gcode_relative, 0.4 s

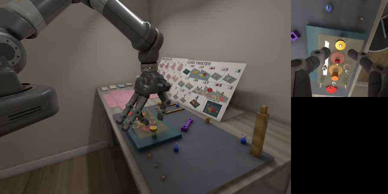R 375 -284 118, 0 0 -100, -87 50 0, 39, tips 0 -33 176, 30 123 159, 0 29 178, -30 122 160. Base. Camera -63 -547 374, 79 52 -32, 53 -85 -8

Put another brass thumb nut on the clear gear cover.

G91 G1 X23.2 Y6.7 Z5.1 A-0.1 B-0.1 C15.5 S37.6
M100 (thumb) 0.0 1.0 0.0
M100 (index) 0.0 0.5 -1.0
